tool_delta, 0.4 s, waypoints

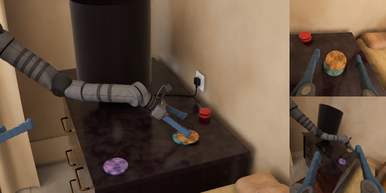R -389 566 889, 51 9 85, 79 -43 -43, 124. L 160 792 1262, 81 59 2, 2 0 -100, 124. Camera 866, -1 46 89, 100 1 0

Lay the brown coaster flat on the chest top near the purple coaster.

R500500500 L487501529500499500500
